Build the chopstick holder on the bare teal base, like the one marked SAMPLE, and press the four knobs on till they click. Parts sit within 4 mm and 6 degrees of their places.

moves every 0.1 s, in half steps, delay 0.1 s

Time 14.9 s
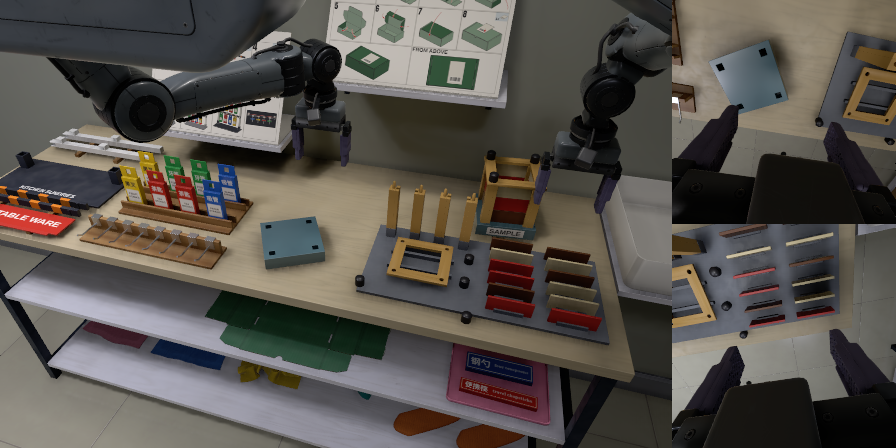C538 R605629430500600500596500471094e593532363 L491633480500600500596500471094e423574420

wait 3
Le502496511
hold
Le504494515
hold
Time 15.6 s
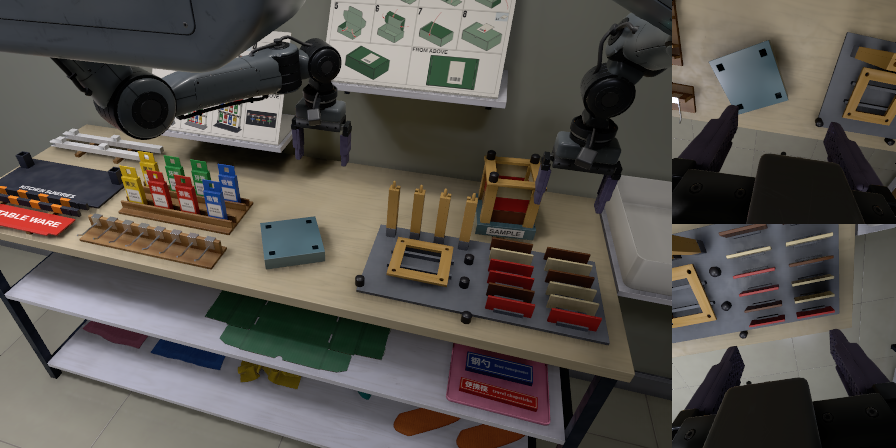C538 R605629430500600500596500471094e593532364 L491633480500600500596500471094e423573422

Le505492520
Le508488525
Le508488527
Le506486526
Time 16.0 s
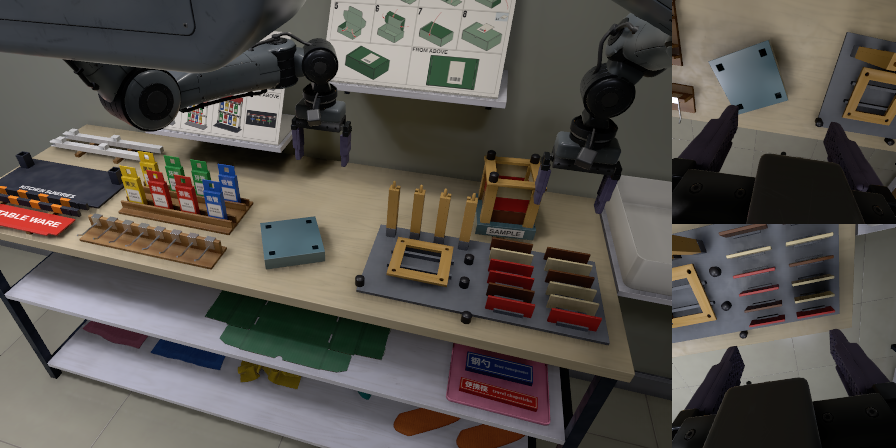C538 R605629430500600500596500471094e593532363 L491633480500600500596500471094e425571427

Le506486528
Le505484532
Le504482536
Le503478540
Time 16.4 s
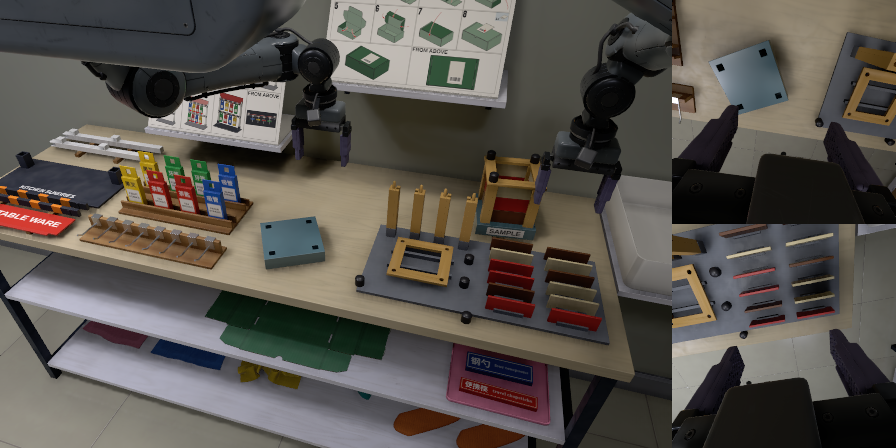C538 R605629430500600500596500471094e593532363 L491633480500600500596500471094e425568434

Le500478541
Le496476542
Le494474544
Le494472544
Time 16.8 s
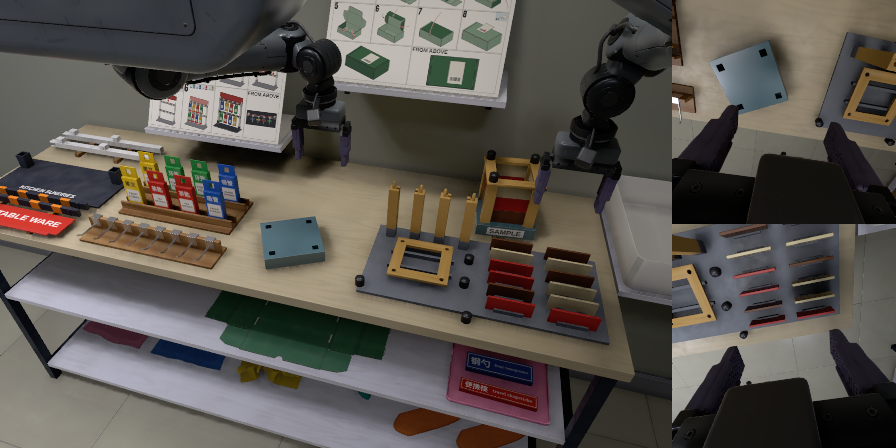C538 R605629430500600500596500471094e593532363 L491633480500600500596500471094e425563443

Le494472542
Le493470539
Le493468537
Le495468538
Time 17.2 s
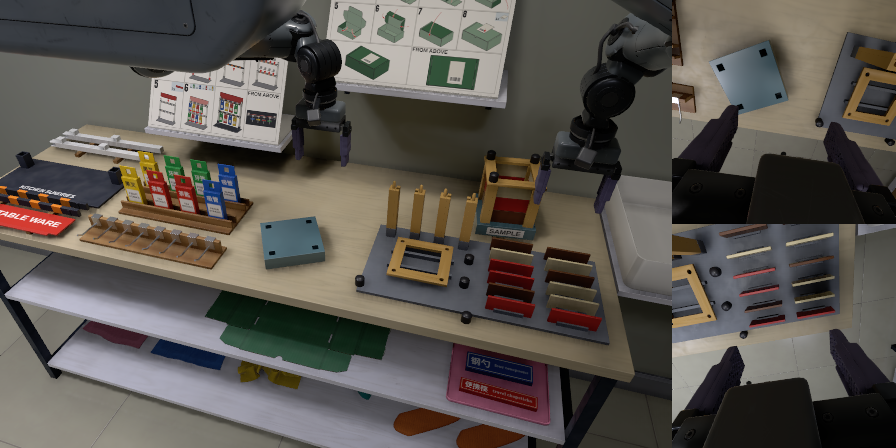C538 R605629430500600500596500471094e593532364 L491633480500600500596500471094e423556452

Le497468536
L496498499e490468535
L476494488e468480529
L450492476e442492525
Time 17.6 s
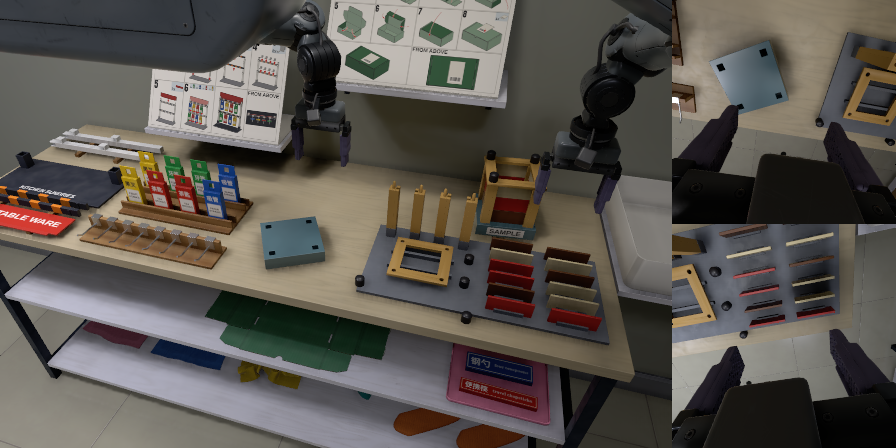C538 R605629430500600500596500471094e593532363 L490633479500600500596500471094e419550459

L428490464e420494526
L416488457e407486529
L408488455e404474530
L408488455e409462529
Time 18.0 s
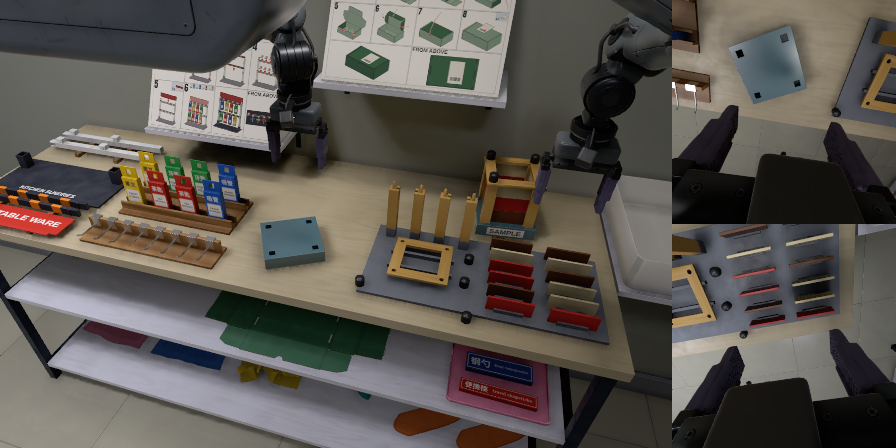C538 R605629430500600500596500471094e593532363 L474631471500600500596500471094e400547466

L408486455e413454526
L408486453e418448523
L408486453e422448516
L410488456e419464501
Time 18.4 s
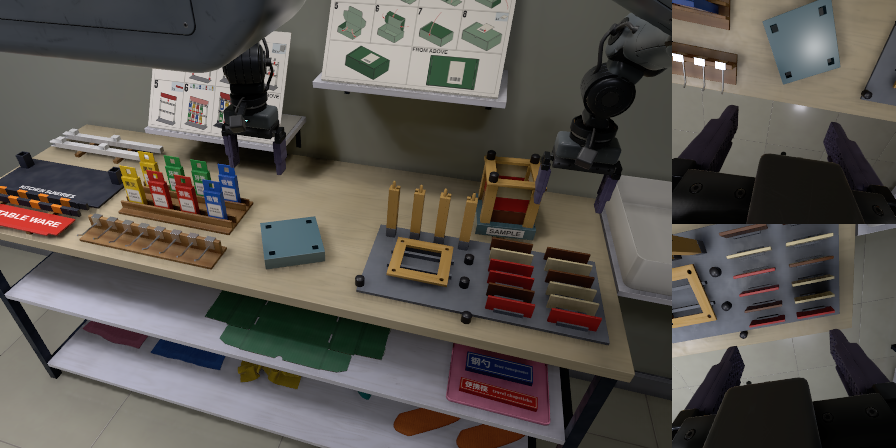C538 R605629430500600500596500471094e593532364 L453628461500600500596500471094e382536470

L410488456e415480486
L408488453
L408486455
L410486456
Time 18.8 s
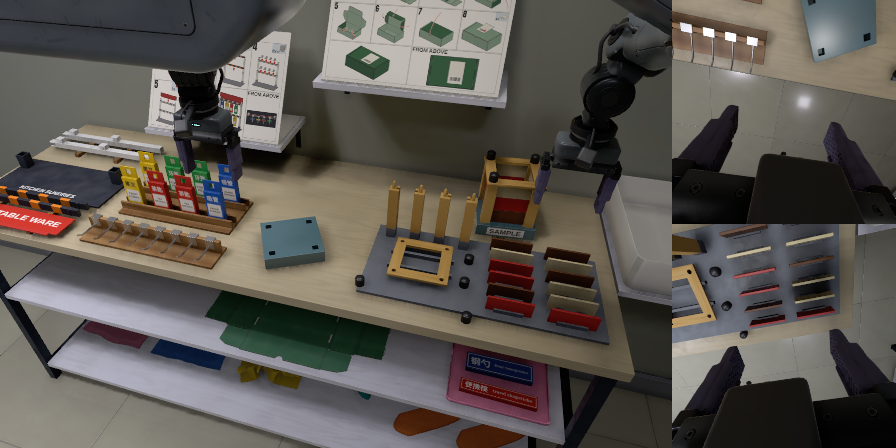C538 R605629430500600500596500471094e593532363 L433625451500600500596500471094e362532465

L408488455
L408488453
L408488455
L408488455
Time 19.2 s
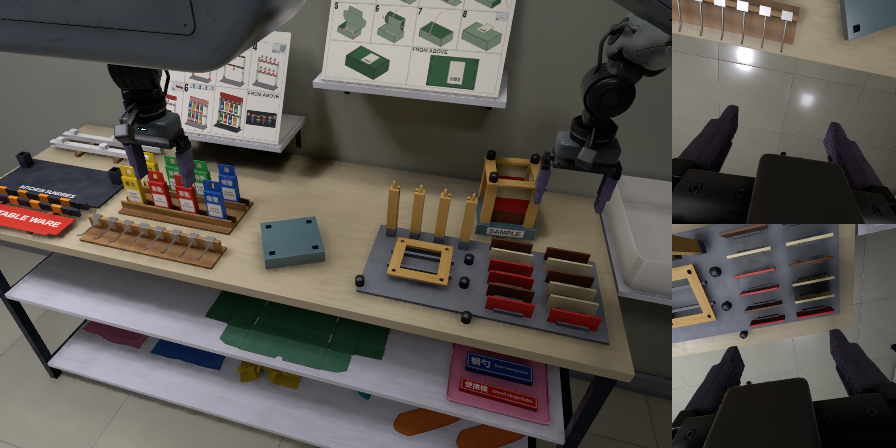C538 R605629430500600500596500471094e593532363 L410622439500600500596500471094e341525454

L408488455
L416488457
L432490467
L452492476
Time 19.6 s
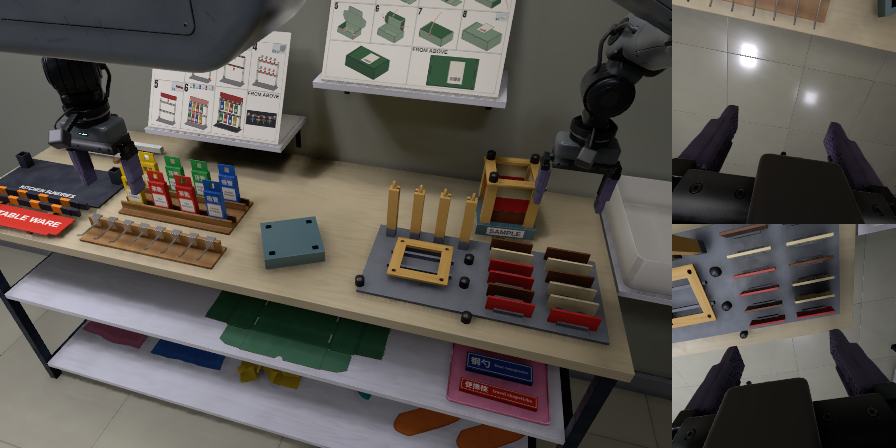C538 R605629430500600500596500471094e593532363 L391619430500600500596500471094e324513437

L476496488
hold
hold
hold
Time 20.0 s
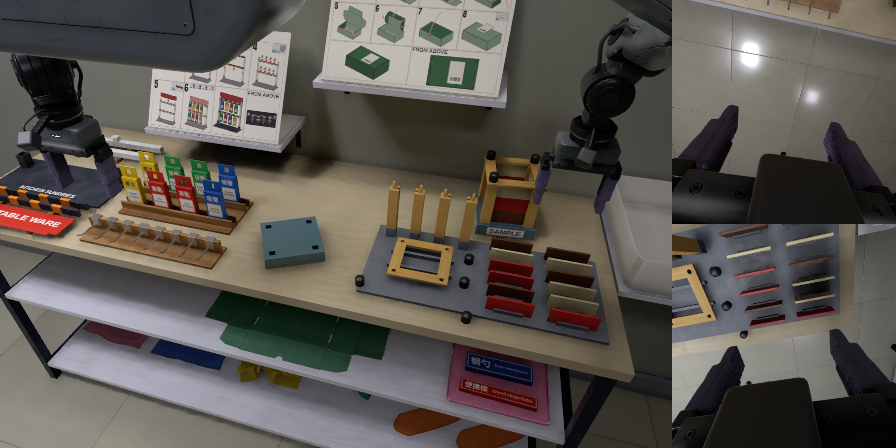C538 R605629430500600500596500471094e593532363 L388618429500600500596500471094e322510433

hold
R492504506502498500500
R477514519504490499500
R453528534507482496500e485530503
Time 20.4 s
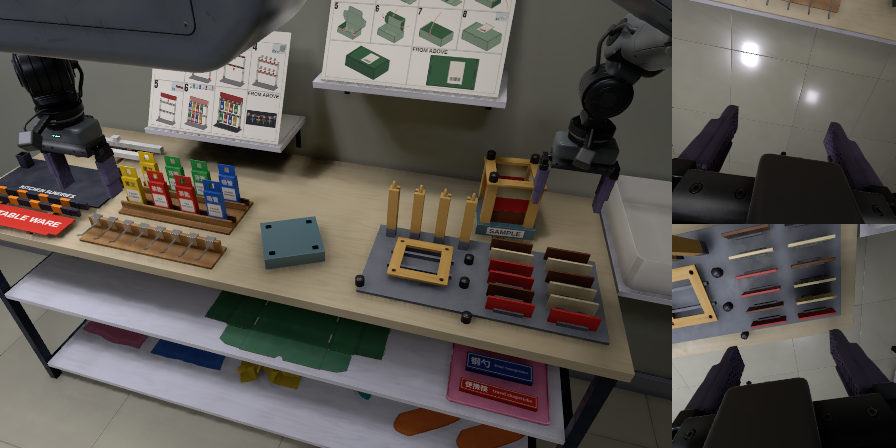C538 R602631433501600502597500476094e592533364 L389618429500600500596500471094e322510433

R429536549514476493500e475546500
R403542559518472492500e467554498
R381540566520470493500e458564496
R362532568525470492500e447574489
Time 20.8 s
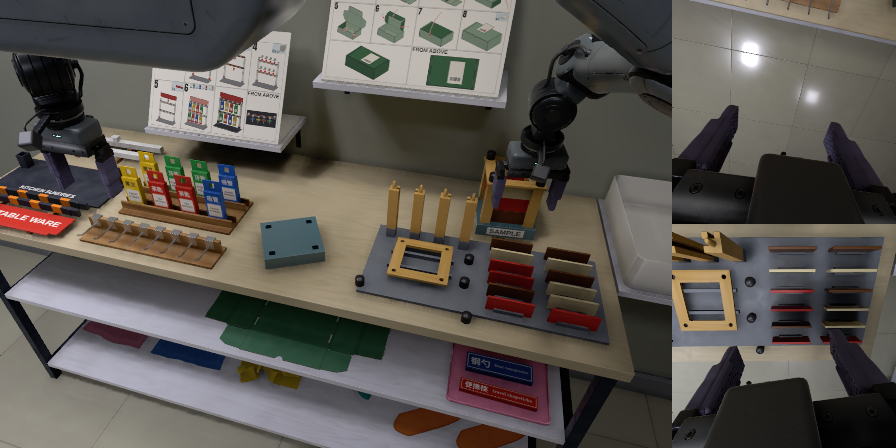C538 R583639444504599514600497494094e585545364 L388618429500600500596500471094e322510433

R351520563527476490500e437578479
R348504550525484490500e425580471
R354484535523492491500e412578462
R369470516516500492500e403572452
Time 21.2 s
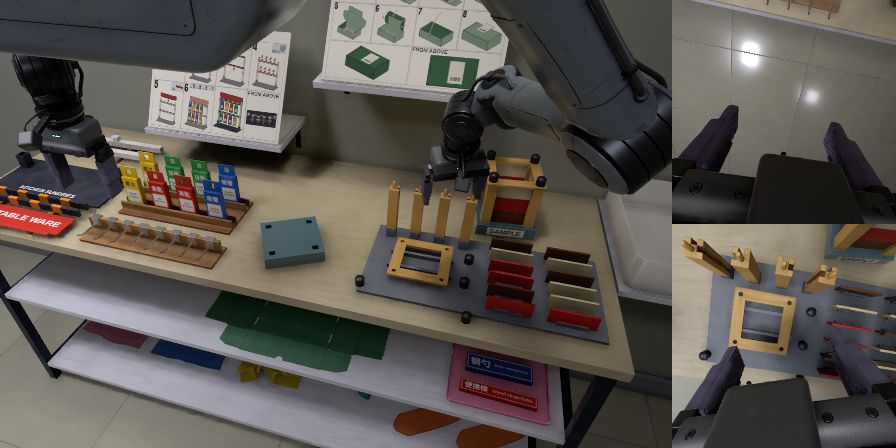C538 R546639456509593534599488506094e568563358 L388618429500600500596500471094e322510433

R391460492508510494500e396562446
R413454469500518498500e391550439
R433454445491522502500e392538437
R450458426483524504500e396526438
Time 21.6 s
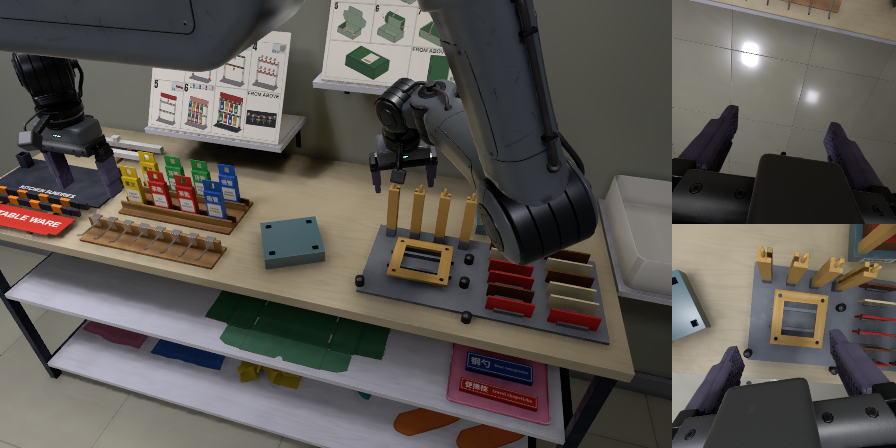C538 R530630449514594532599487495094e544575346 L388618429500600500596500471094e322510433

R462462417477524509500e401514441
R466466410474524512500e410504447
R472470411476522515500e420496456
R478474421478518515500e433494463
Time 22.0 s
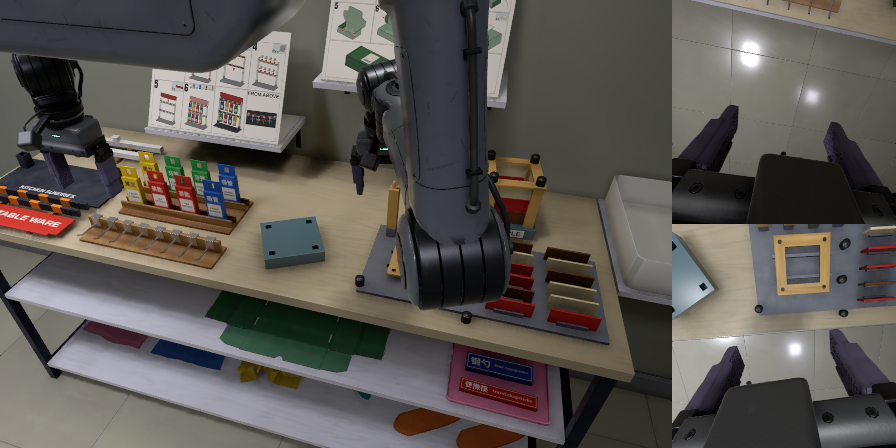C538 R522622430509599512598494479094e522576333 L388618429500600500596500471094e322510433

R479480433480514514500e447492473
R485484451485510511500e463492483
R491490471490506506500e478494490
R495496486e493498496
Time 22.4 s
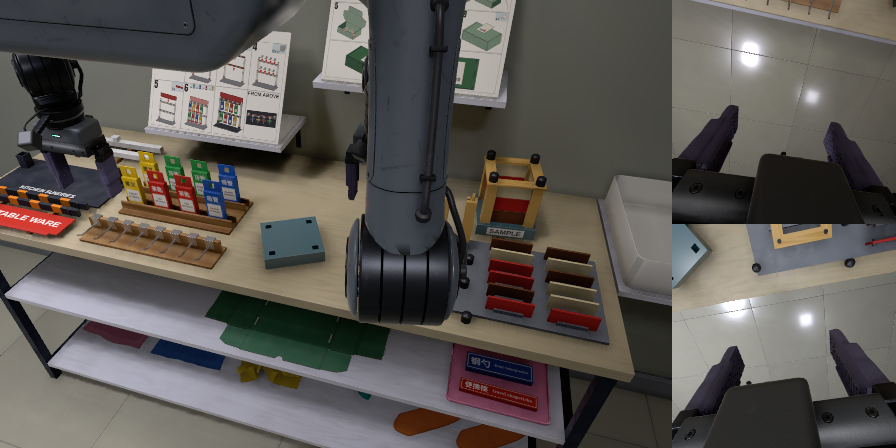C538 R518619418500600500596500471094e513574328 L388618429500600500596500471094e322510433

hold
R500500502500500500500
hold
hold
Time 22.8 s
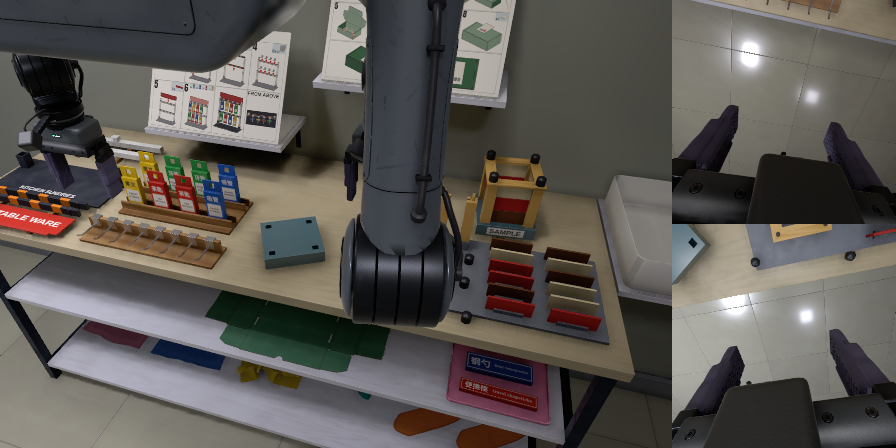C538 R518618418500600500596500471094e513574328 L388618429500600500596500471094e322510433

B501498505
B505495518
R502500500 B509491534
B513487548
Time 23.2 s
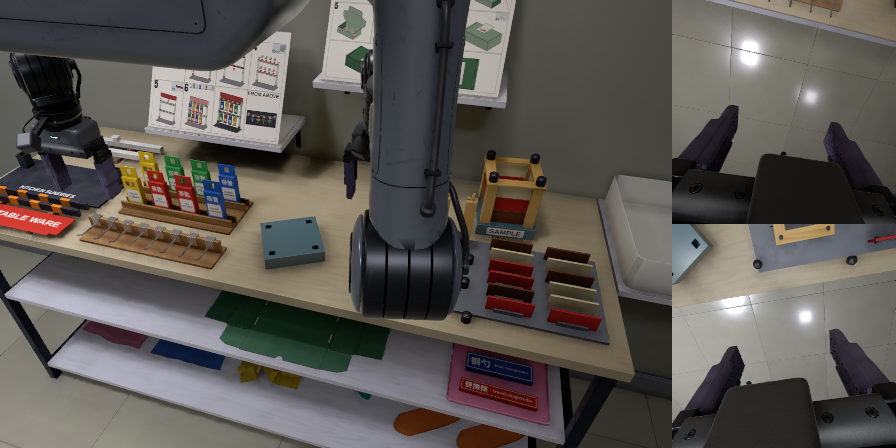C538 R518619423500600500597500476094e517574333 L388618427500600500597500476094e322510427

L500500500 B516483559
B519481566
B519481568
B518482566
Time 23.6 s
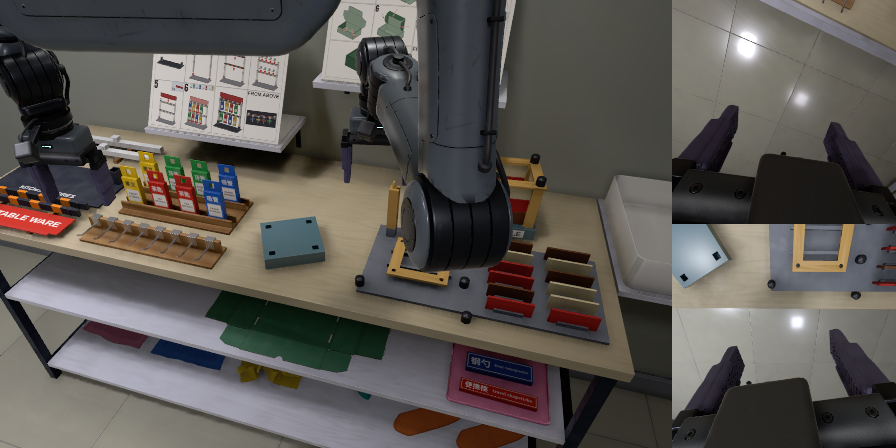C538 R516618442500600500600500498094e533574352 L388618417500600500600500498094e322510406

B516484560
B514487550
B510490537
B506494521
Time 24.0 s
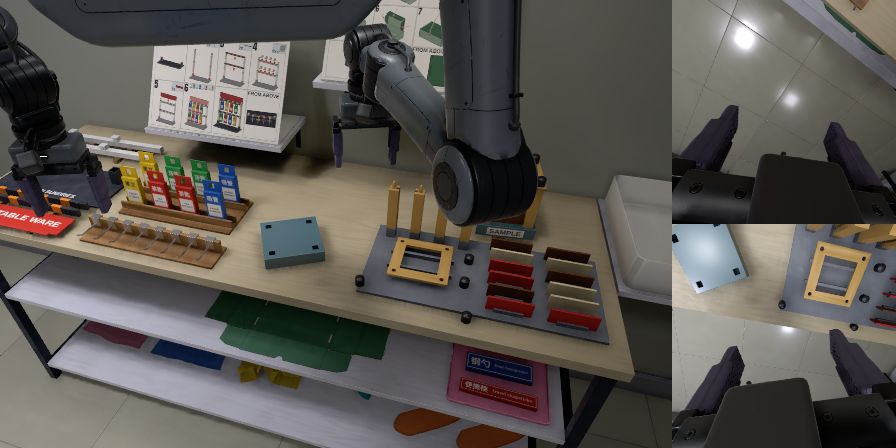C538 R512618453500600500599500511094e542574368 L388618412500600500599500511094e326510389

hold
hold
hold
hold
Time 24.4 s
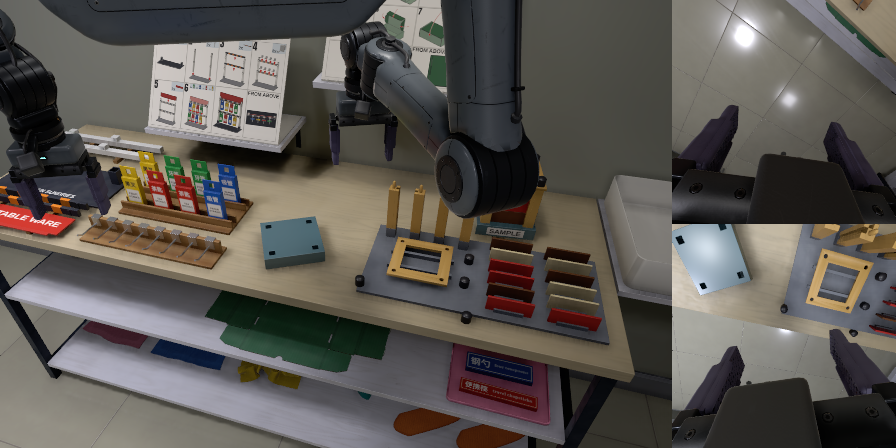C538 R512619454500600500599500512094e543574370 L388618411500600500599500512094e326510388

hold
R500504500 L500502500
R500514500e500514500 L500514500e500514500
R500530500e500532500 L500532500e500532500
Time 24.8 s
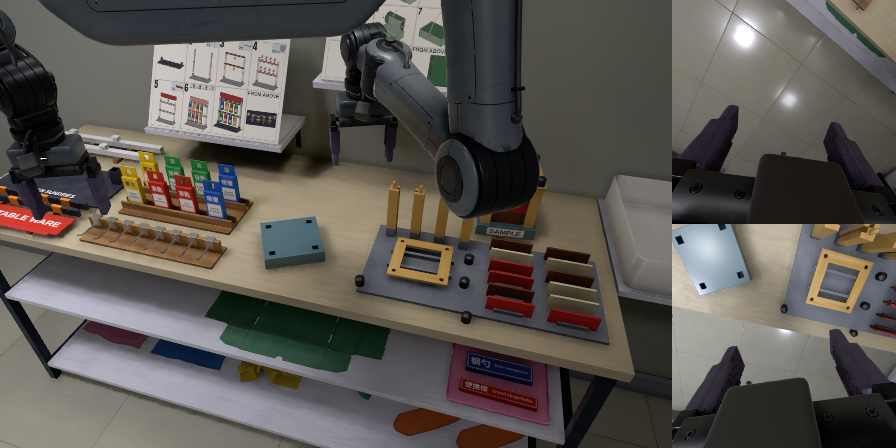C538 R512620454500600500599500512094e543575370 L388620411500600500599500512094e326511388

R500542500e500542500 L500544500e500542500
R500544500e500542500 L500544500e500542500
R500538500e500540500 L500538500e500540498
R500526500e500532500 L500524500e499528498
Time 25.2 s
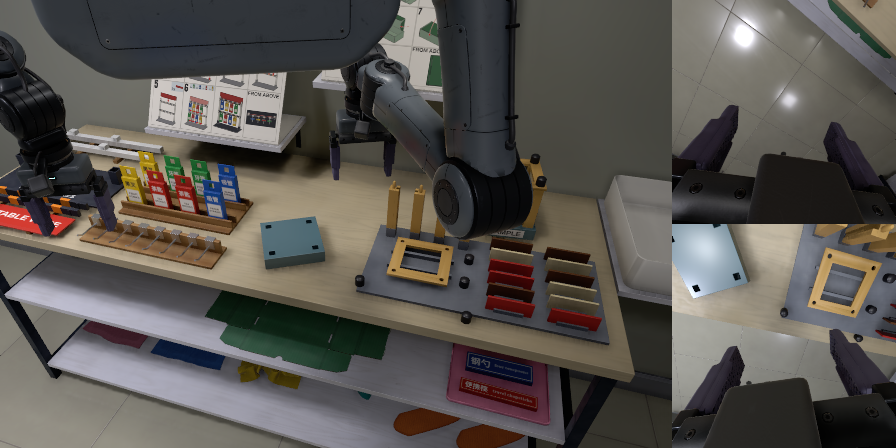C538 R512629454500600500599500512094e543584370 L388629411500600500599500512094e326521388

hold
hold
hold
hold
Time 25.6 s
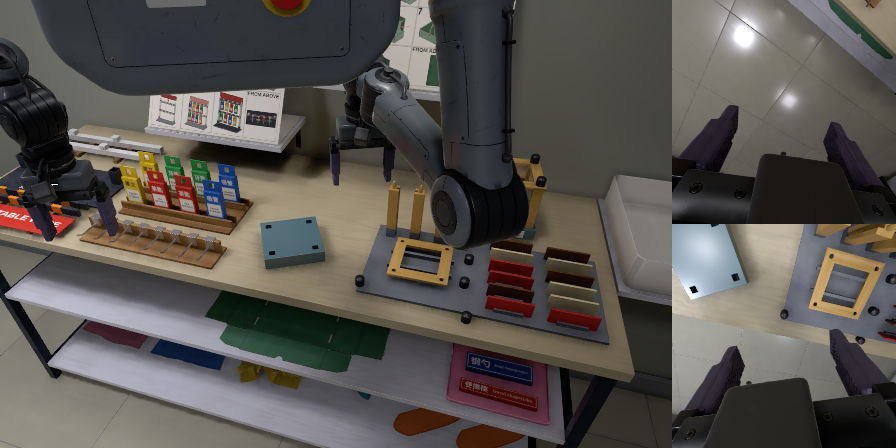C538 R512630454500600500599500512094e543586370 L388630411500600500599500512094e326522388

L500502500
R504504507500502500460
R515512522500508500460
R527522542500516500460
R539534559500522500500
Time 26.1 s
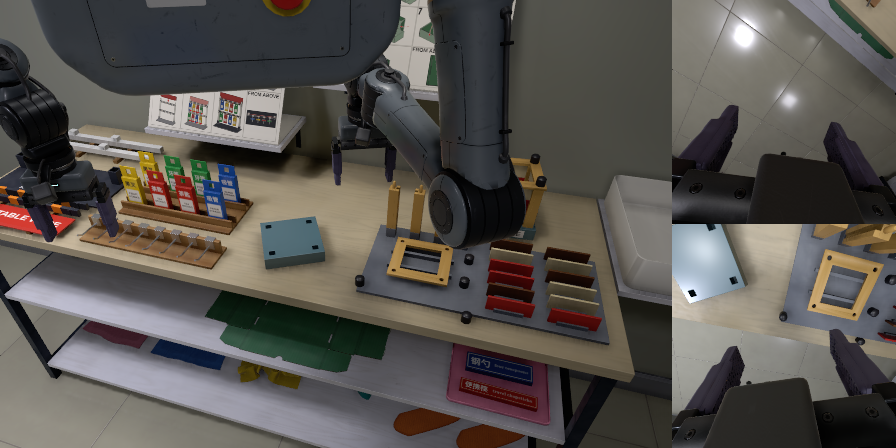C538 R514632458500600500600500508094e540588373 L388630411500600500599500512094e326522388

R547540571500526500460
R550540576500526500463
R550540576500526500500
R551540572500526498500
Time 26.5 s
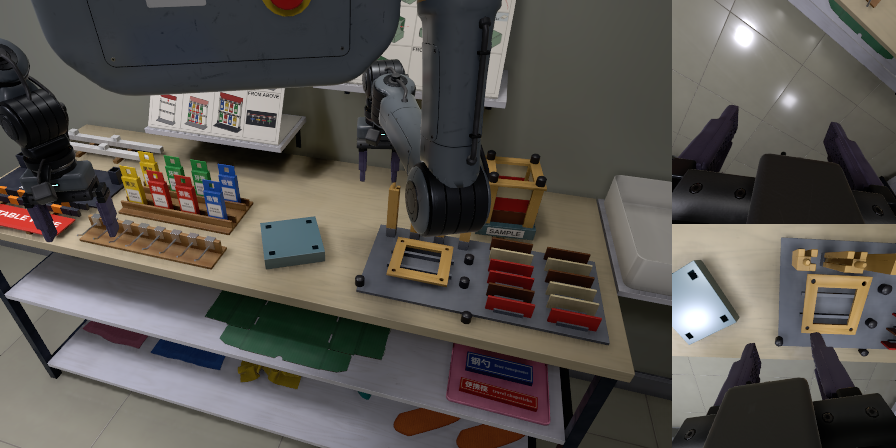C538 R524641473499600500599500489041e534591385 L388630411500600500599500512094e326522388

R544536564502524499500
R535528552502520499500
R523518534500514500500
R511508515
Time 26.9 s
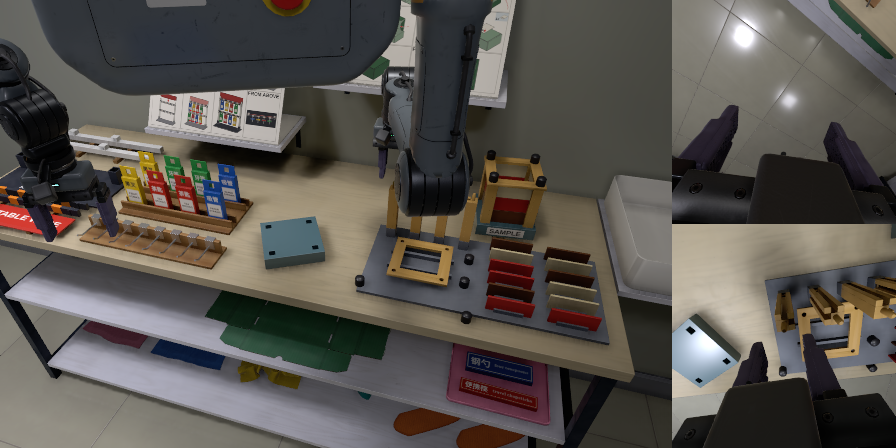C538 R533648486500600500596500472040e533593396 L388630411500600500599500512094e326522388

R503502503
hold
hold
R500518500
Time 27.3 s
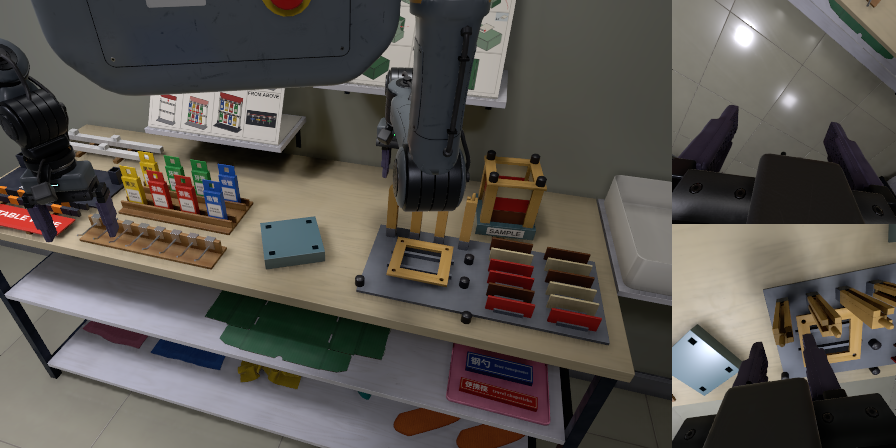C538 R534649487500600500596500471040e533593397 L388630411500600500599500512094e326522388

R498540500
R498552500
R498552500
R500548500
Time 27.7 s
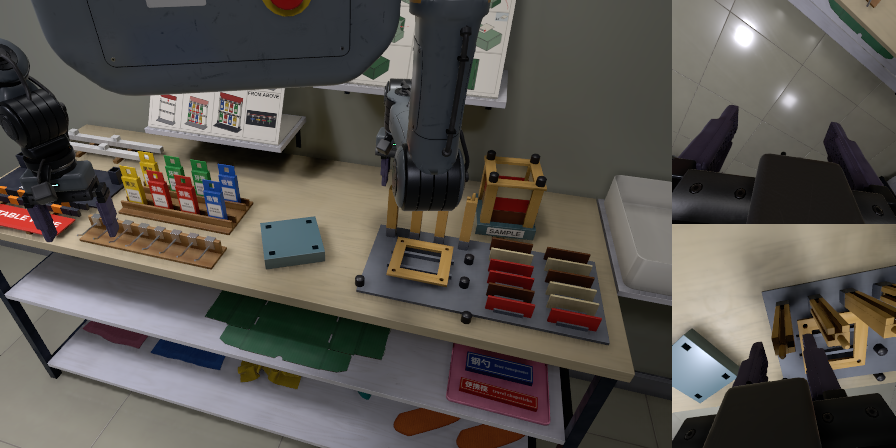C538 R533659487500600500596500471040e532593397 L388630411500600500599500512094e326522388

R500540500
R500522500
R500506498500502500500
hold
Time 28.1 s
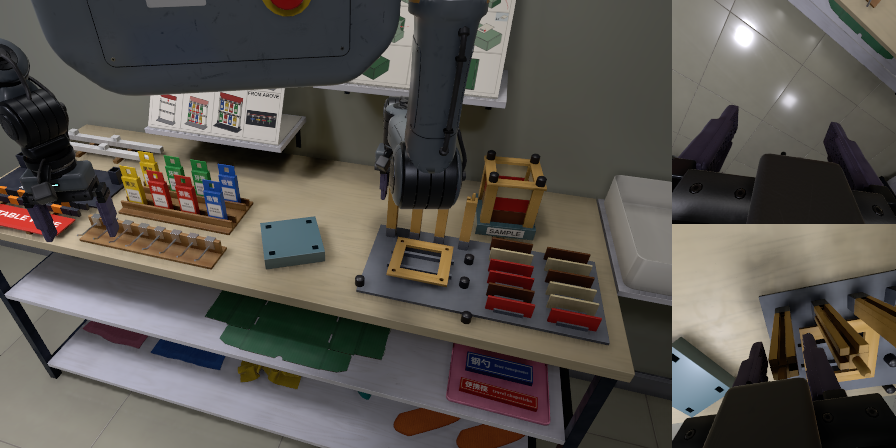C538 R533665487500600500596500471040e531593398 L388630411500600500599500512094e326522388

hold
R500500500500500500460
hold
hold
hold
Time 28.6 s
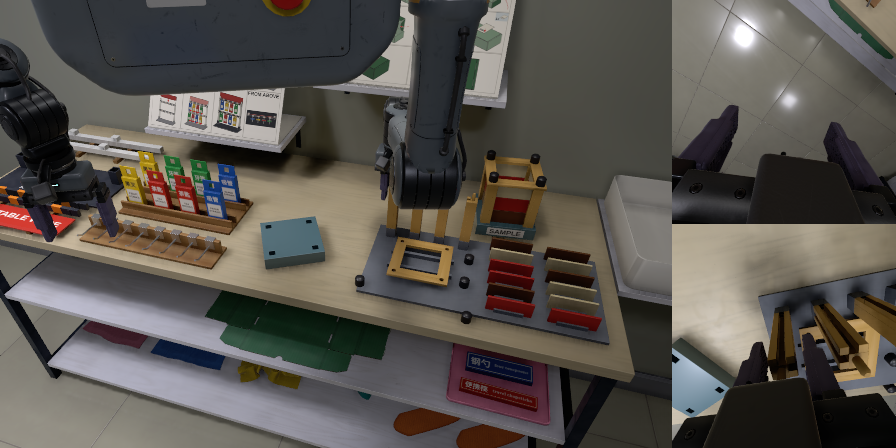C538 R534665487500600500595500470028e531593398 L388630411500600500599500512094e326522388

hold
hold
R500496500
R500472500
R496444499
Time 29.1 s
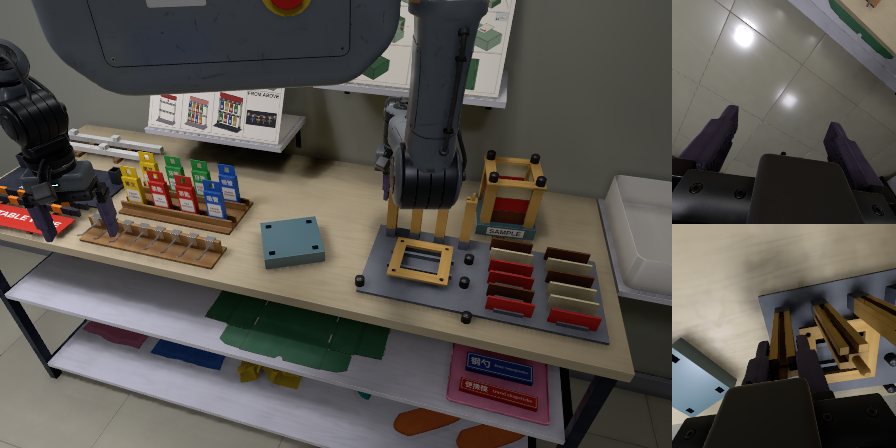C538 R534664487500600500595500470027e532593397 L388630411500600500599500512094e326522388

R479426495500496500500
R458424488500490500500
R430452475500486500500
R407484467500482500500
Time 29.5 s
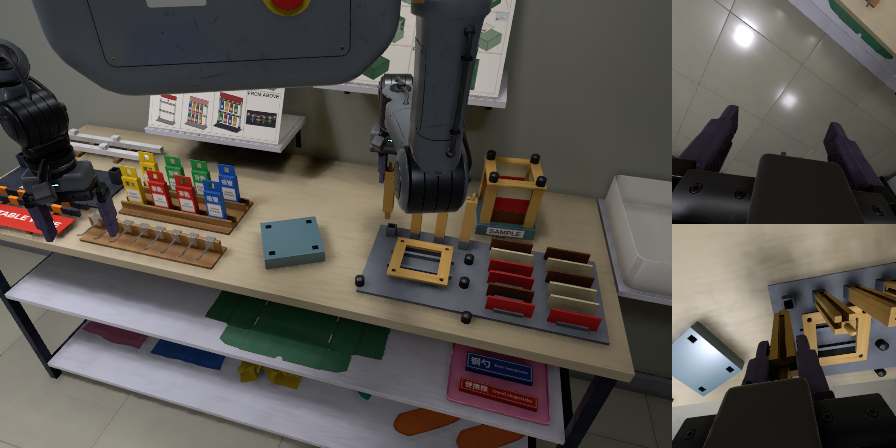C538 R527648485500600500597500475027e534593394 L388630411500600500599500512094e326522388

R397502465500480500500
R397504465500480502500
R397502467500480502500
R395502466500480502500
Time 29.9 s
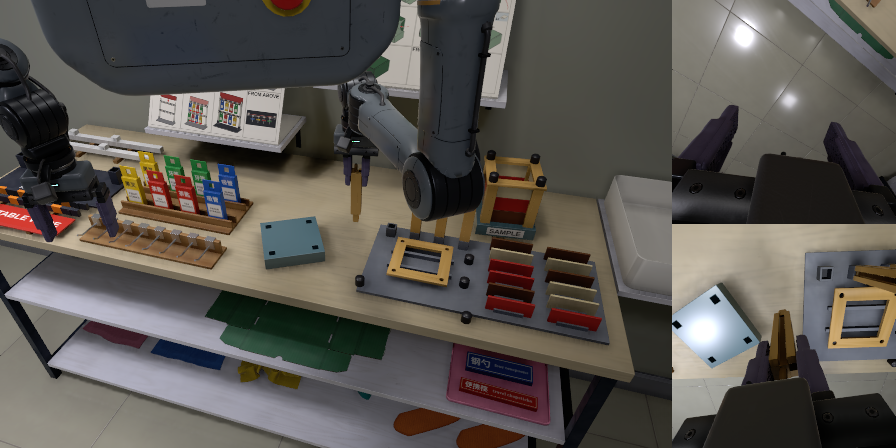C538 R505648477500600500599500490027e537592393 L388630411500600500599500512094e326522388

R397502467500480500500
R397504465500480500500
R397504465500480502500
R395502466500480502500
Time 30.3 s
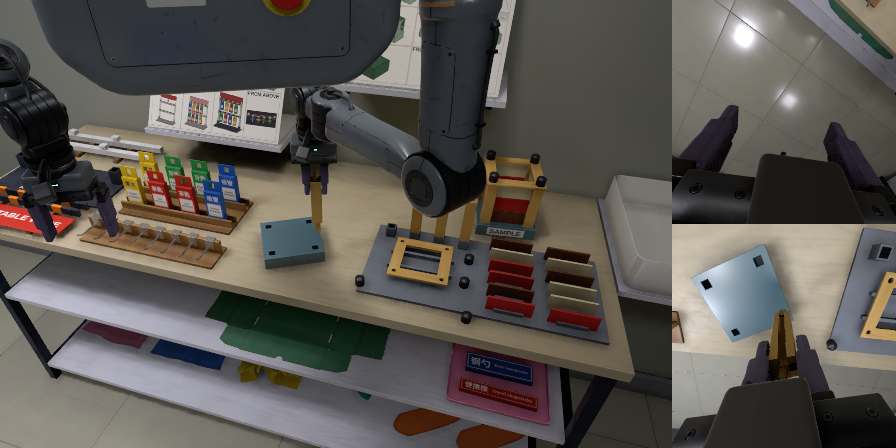C538 R482649469501600500600499505027e536593398 L388630411500600500599500512094e326522388

R399506467500480502500
R411514470500484500500
R445530481500490500500
R481540495
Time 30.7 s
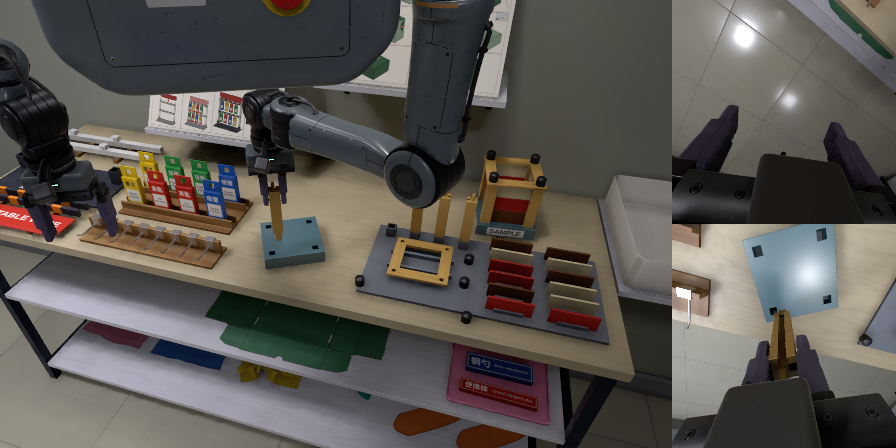C538 R460652462501600501598499519027e530593405 L388630411500600500599500512094e326522388

R500528500
hold
R500500500
hold
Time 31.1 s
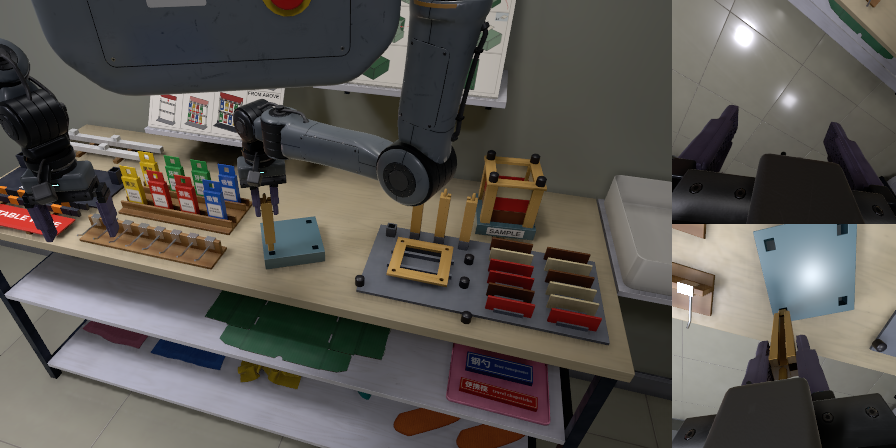C538 R460656462500600500598500519027e529593404 L388630411500600500599500512094e326522388

R502502500
R502508499498500500500
R502516499
R500522498498498500500
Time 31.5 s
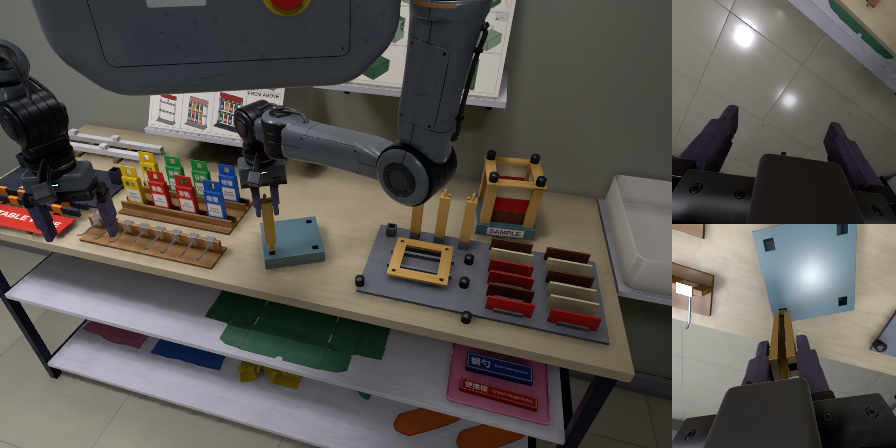C538 R461657462500600500598500519027e529593404 L388630411500600500599500512094e326522388

R500528500
R500532500
R500532500
R500520500
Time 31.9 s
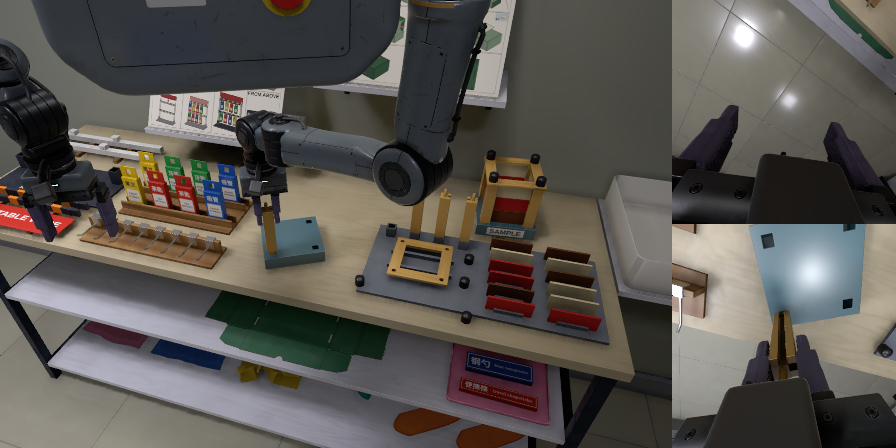C538 R460664462501600499598500520027e527593404 L388630411500600500599500512094e326522388

hold
hold
R500502500500500500510
hold
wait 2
